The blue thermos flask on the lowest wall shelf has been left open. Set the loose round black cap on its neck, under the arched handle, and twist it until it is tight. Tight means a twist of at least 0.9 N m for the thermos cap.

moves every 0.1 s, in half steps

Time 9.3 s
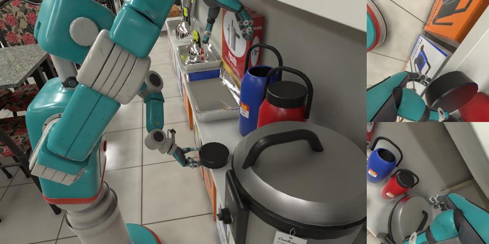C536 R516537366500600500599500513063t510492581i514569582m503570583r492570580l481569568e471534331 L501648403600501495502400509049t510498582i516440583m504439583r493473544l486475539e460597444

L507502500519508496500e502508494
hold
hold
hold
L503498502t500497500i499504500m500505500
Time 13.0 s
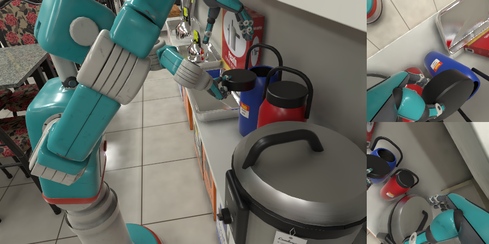C536 R517537366500600500599500513063t510492581i514569582m503570583r492570580l481569568e471534331 L527586413585501552501400500025t510490582i515455583m504455583r494474539l486474535e471567437

L521482509501486498500
hold
hold
L497498501
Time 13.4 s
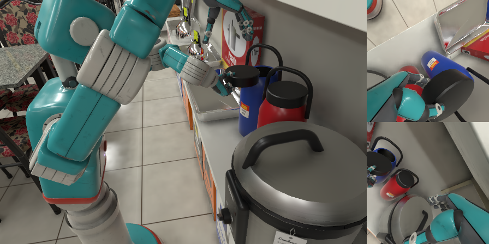C536 R516537366500600500599500513063t510492581i514569582m503570583r492570580l481569568e471534331 L529584414583500556501400500025t510490582i515455583m504455583r494474539l486474535e472566434

Lt500484497r500499499l500499499
hold
L500500500
L517500511501498498500
L534502522502496497500
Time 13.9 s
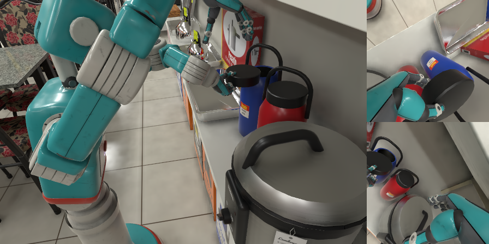C536 R516537366500600500599500513063t510492581i514569582m503570583r492570580l481569568e471534331 L531584415583500556500400500025t510490582i515455583m504455583r494473538l486474534e472566434

L544502531
L546502535
L541500536501500498500
L536500533
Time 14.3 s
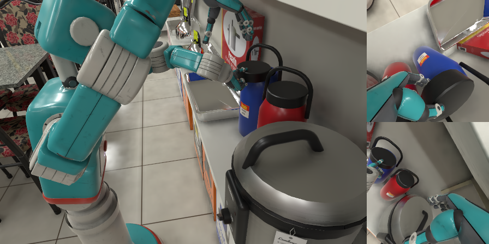C536 R517537366500600500599500513063t510492581i514569582m503570583r492570580l481569568e471534331 L541585423582499557499400499025t509490582i515455583m504455583r494473538l486474534e473568433

L525502524
L514504511
L504504505
L497504501
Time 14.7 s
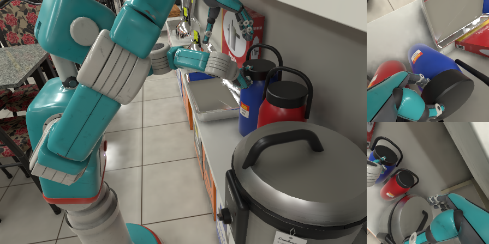C536 R517537366500600500599500513063t510492581i514569582m503570583r492570580l481569568e471534331 L545586426582498557499400499025t509490582i515455583m504455583r494473538l486474534e474569432

L496502499
hold
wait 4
L496500499
hold
